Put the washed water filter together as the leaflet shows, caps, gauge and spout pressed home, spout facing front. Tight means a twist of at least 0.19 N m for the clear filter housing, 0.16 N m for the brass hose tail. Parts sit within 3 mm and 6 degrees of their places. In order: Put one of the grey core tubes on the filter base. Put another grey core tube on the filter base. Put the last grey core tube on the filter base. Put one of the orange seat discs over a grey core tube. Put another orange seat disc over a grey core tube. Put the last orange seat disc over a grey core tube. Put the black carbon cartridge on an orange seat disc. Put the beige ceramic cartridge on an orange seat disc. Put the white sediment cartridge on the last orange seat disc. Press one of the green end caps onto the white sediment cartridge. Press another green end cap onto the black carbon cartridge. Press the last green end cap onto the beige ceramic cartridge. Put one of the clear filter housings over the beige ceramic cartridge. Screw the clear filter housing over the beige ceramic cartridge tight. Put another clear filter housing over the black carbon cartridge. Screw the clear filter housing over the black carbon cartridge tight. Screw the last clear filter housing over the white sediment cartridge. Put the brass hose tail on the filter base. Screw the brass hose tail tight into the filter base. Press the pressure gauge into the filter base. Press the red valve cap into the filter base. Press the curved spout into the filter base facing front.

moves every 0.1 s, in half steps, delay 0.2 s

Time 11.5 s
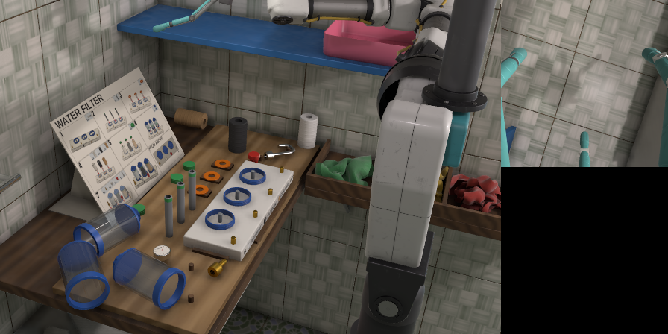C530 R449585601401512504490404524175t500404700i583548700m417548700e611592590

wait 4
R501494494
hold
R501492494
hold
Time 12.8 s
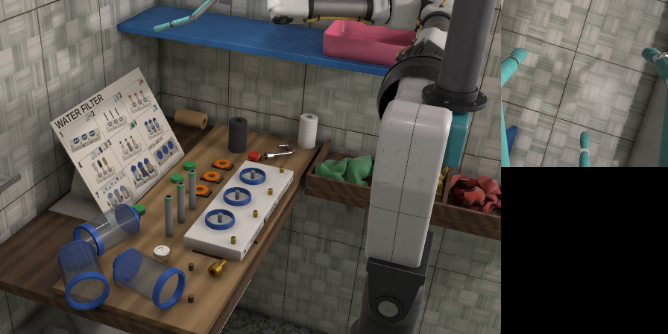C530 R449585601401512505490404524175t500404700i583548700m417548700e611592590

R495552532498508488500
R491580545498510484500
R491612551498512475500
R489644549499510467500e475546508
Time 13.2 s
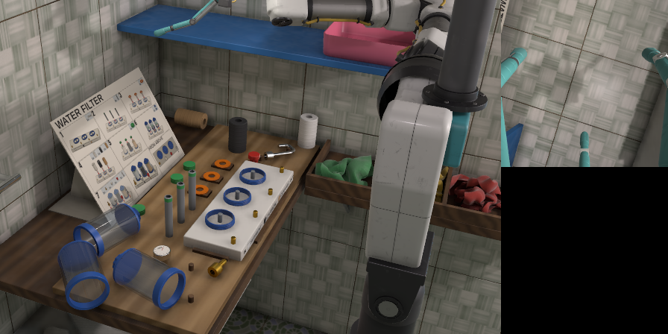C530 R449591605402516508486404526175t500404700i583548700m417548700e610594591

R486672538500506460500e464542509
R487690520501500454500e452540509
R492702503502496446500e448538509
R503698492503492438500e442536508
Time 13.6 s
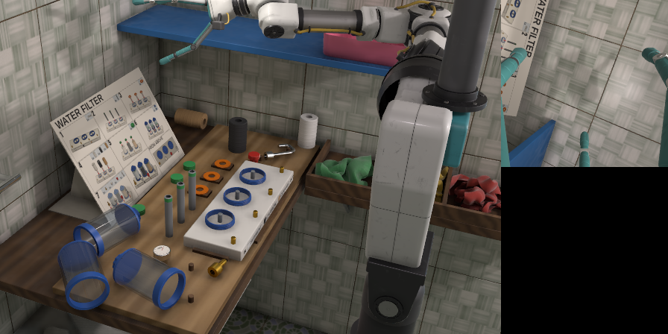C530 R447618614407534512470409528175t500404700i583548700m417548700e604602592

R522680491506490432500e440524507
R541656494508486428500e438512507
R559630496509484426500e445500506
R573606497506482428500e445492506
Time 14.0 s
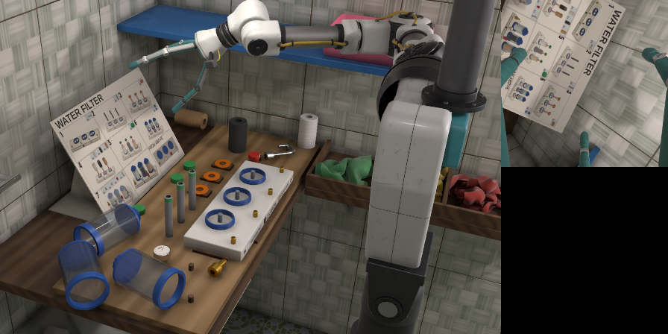C530 R449653614424564509439424523175t500404700i583548700m417548700e594607593

R580582493506478430500e449486505
R584560490504476432500e447480504
R585540488503474436500e451478503
R581522487500476441500e455480502
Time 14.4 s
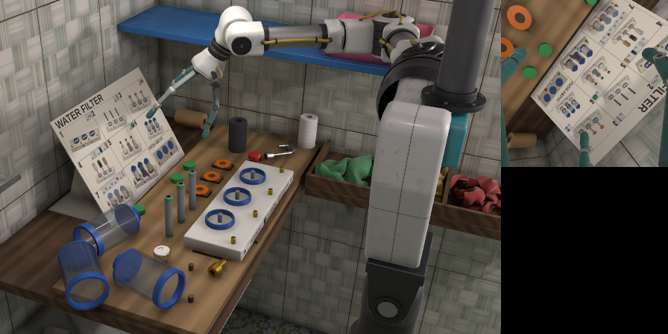C530 R463673614455589506412455512175t500404700i583548700m417548700e585605594

R574508489499478449500e462482500
R564498491498480457500e464478501
R551494493497484467500
R537492495498488475500
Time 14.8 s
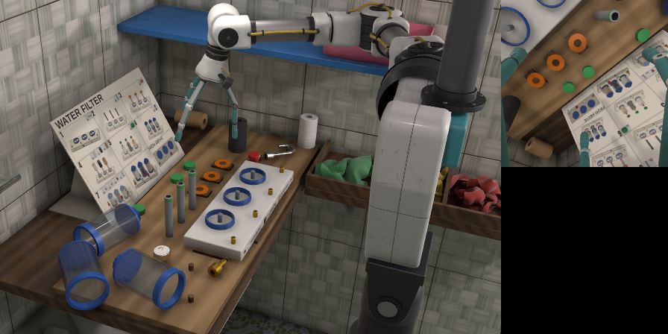C530 R478679612486599502401486498175t500404700i583548700m417548700e579601594

R523492497
hold
R505496497
hold
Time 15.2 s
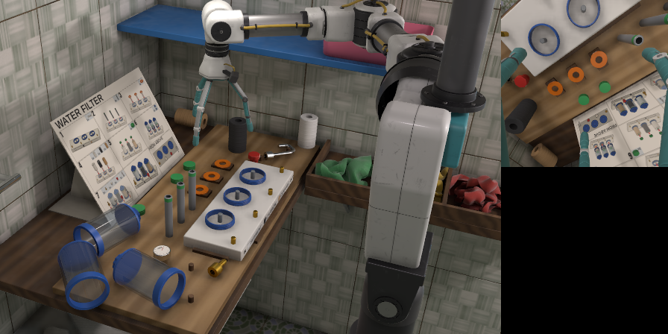C530 R485678611499600500400499491175t500404700i583548700m417548700e577600594

hold
R495504479500498500500t500504500i497498500m503498500
R486510460t500509500i492495500m508495500
R470522429500494498500t500512500i490494500m510494500
R459532409500492498500t500511500i490495500m510495500e458508496
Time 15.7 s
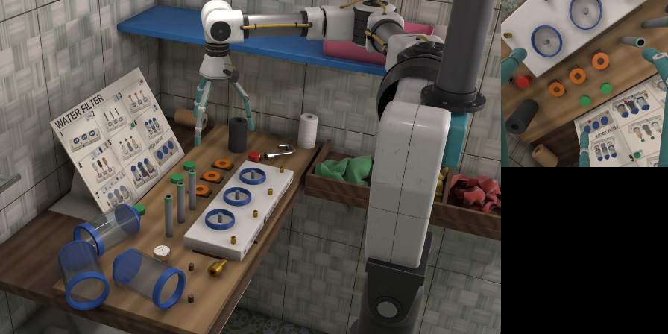C530 R485678610500600500400500491174t500407700i581547700m419547700e576600594

R451542396500492498500t500511500i490495500m510495500
R449544395500492500500t500511500i490495500m510495500
R455540409t500511500i491494500m509494500
R466530430500496502500t500511500i491494500m509494500
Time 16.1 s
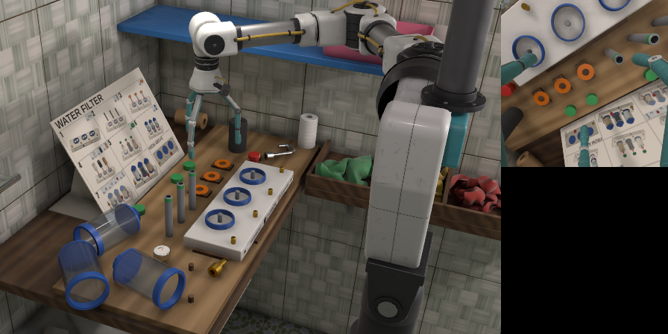C530 R478684595501600500401501487142t500422700i567539700m433539700e568602593

R480516457t500511500i491494500m510494500
Rt500511500i490495500m510495500
R499500492500500500500t500511500i490495500m510494500
Rt500511500i490494500m510494500
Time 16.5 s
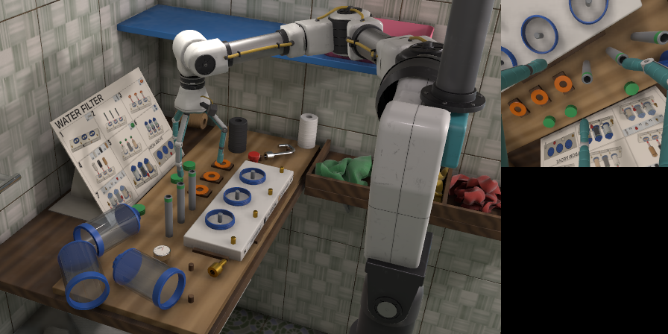C530 R472690585500600500401500485114t500437700i555532700m445532700e563604592

Rt500512500i490494500m510494500
Rt500512500i490494500m510494500
Rt500512500i490494500m510494500
Rt500512500i490494500m510494500
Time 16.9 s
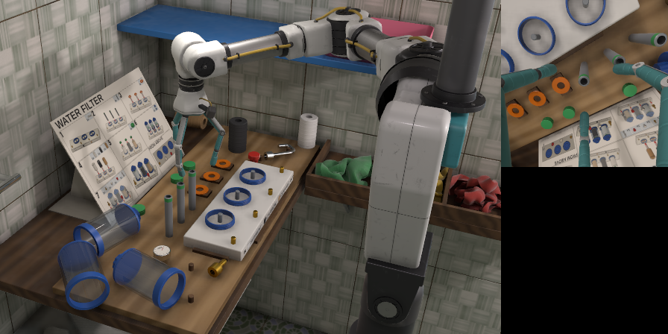C530 R472690584501600500401501485084t500452700i543525700m458524700e563605592

Rt500512500i489494500m511494500
Rt500513500i489494500m511494500
Rt500511500i489494500m511494500
Rt500506500i495497500m505497500
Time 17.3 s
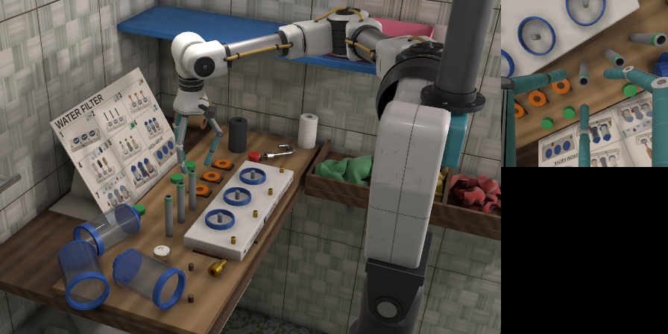C530 R472690584501600500401501485053t500468700i530517700m471517700e563605592

Rt500503500i495497500m505497500
Rt500507498i493496498m507496498
R500502498t500502499i498499499m502499499
R502508498t500499500
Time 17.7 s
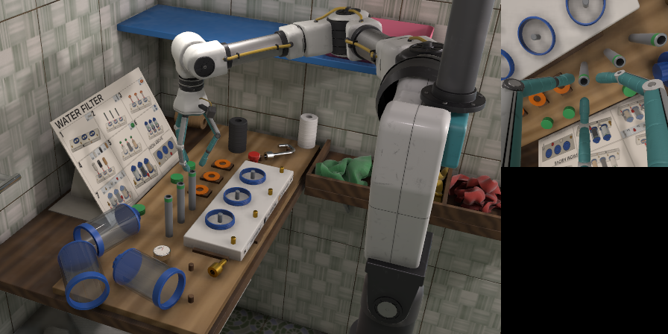C530 R472690584501600500401501485034t500477700i521512700m479512700e563605592

R502516498i502501501m498501501
R502518498
R502520498
R503522496
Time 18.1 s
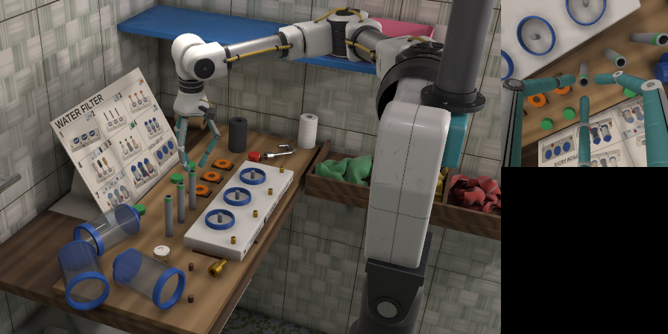C530 R472692584501600500401501485032t500478699i520511699m481511699e563605592

R501524496
R501522496
R500518498
R502514498
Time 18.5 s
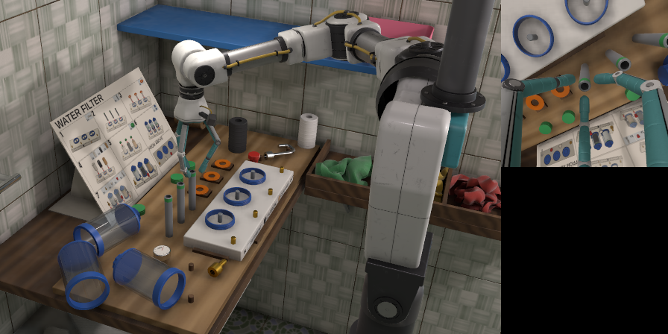C530 R472696584501600500401501485031t500478699i519511699m481511699e562607592

R503508496
hold
hold
hold
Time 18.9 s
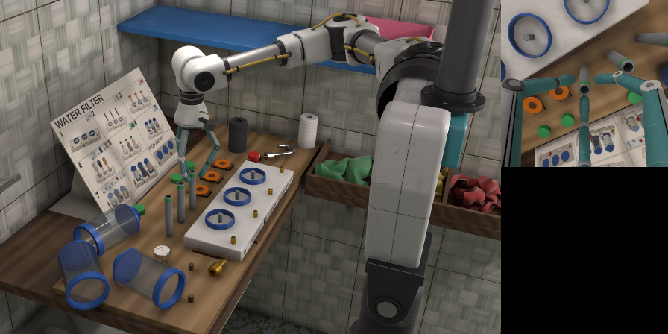C530 R472699584501600500401501485031t500478699i519511699m481511699e562608592

R500498498t500502500i498499500m502499500
Rt500504500i496497500m504498500
Rt500504500m504498500
Rt500504500i496498500m504498500
Rt500504500i496498500m504497500
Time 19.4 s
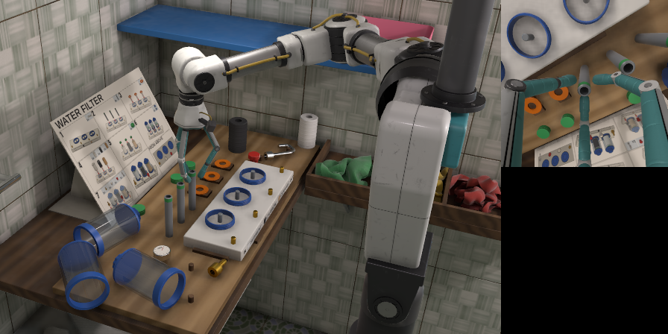C530 R472699584501600500401501485024t500482699i516509699m484509699e562608592

Rt500504500i496498500m504497500
Rt500504500i496498500m504497500
Rt500501500i499499500m501499500
Rt500505498i493496497m508496497
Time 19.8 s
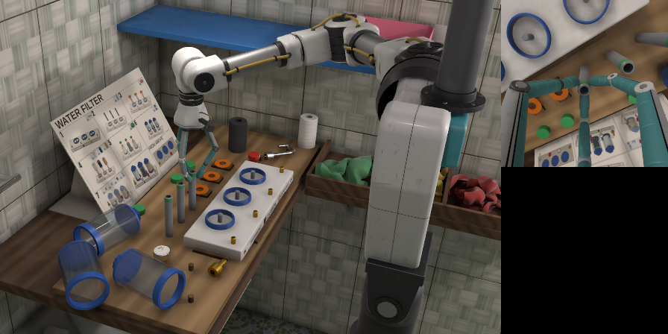C530 R472699584501600500401501485016t500485700i513507700m487507700e562608592

Rt500510496i486492494m514492494
R502494498t500514495i482490492m518490492
R503474496i483490493
R502448498t500512496i484490493
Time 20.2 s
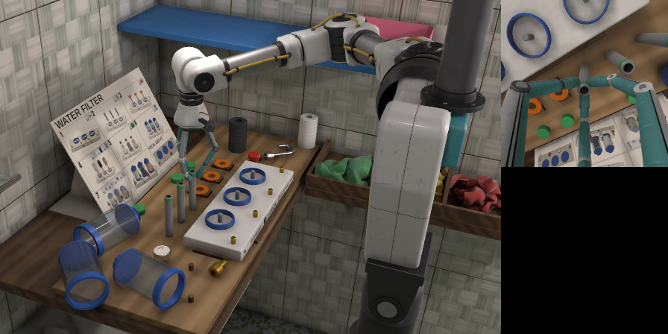C530 R472699584501600500401501485013t500487699i511507699m488506699e562608592

R515430506
R533424521e539470510
R564428544e565464513
R592436562
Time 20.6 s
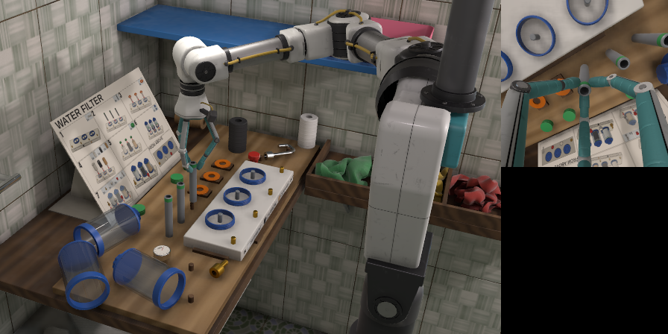C530 R474690586500600500401500485013t500487699i511507699m489506699e565605593

R614452575
R626466581
R628484579500500498500
R624498577
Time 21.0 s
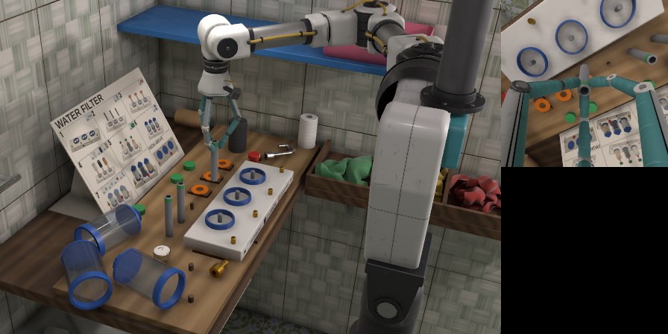C530 R491681598500600500401500485013t500487699i511507699m489506699e583600595

R600508563
R571512551
R540508532
R521506519
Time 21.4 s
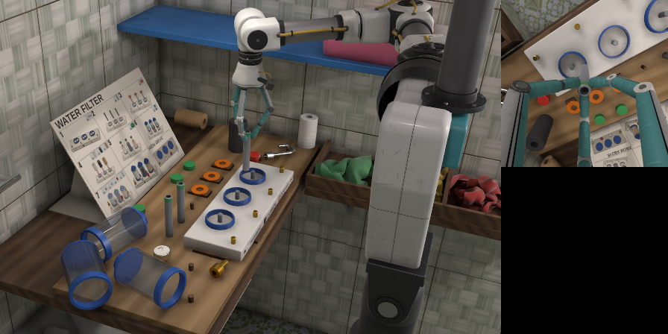C530 R509682610501600500401501484013t500487699i511507699m489506699e599598593

hold
hold
hold
hold
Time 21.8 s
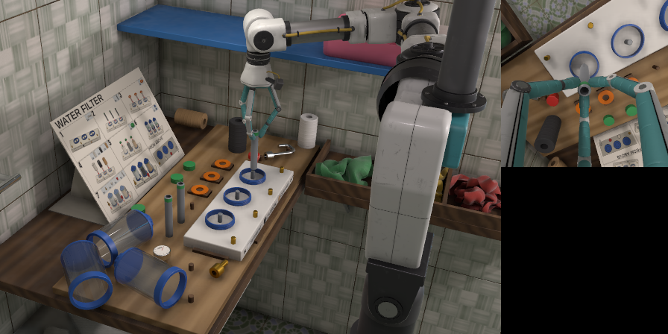C530 R512683613501600500401501485013t500487699i511507699m489506699e601598593

hold
hold
hold
hold
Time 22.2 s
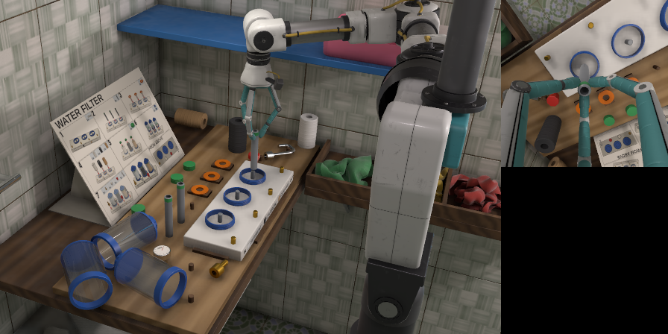C530 R512683613501600500401501485013t500487699i511507699m489506699e601598593

hold
Ri485489494
hold
hold
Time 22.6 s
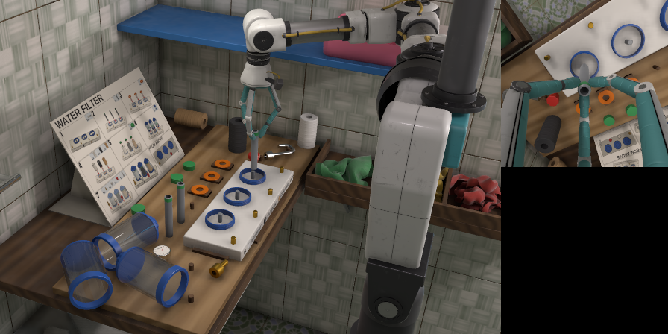C530 R512683613501600500401501485013t500487699i511507699m489506699e601598593

hold
hold
R500498500
R500500502
R500504502
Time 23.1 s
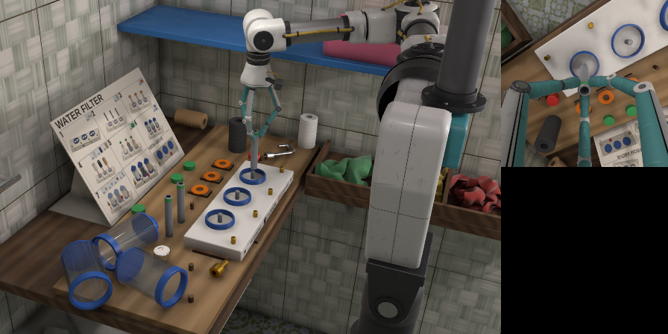C530 R512683613501600500401501485013t500487699i512506699m489506699e601598593

R500508500
R500510498
R501512496
R501512496
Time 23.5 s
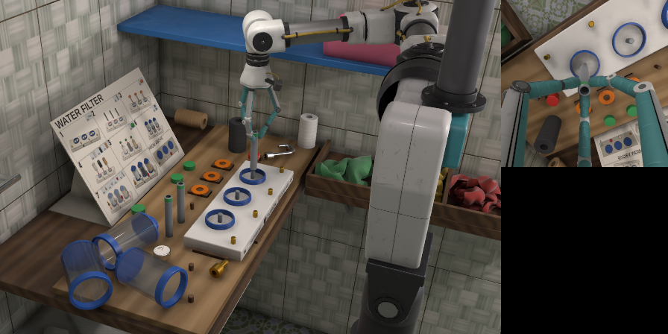C530 R512684614501600500401501485013t500487699i512506699m489506699e600599593

R501512496
R502510498i484490493
R502510498
R502510498
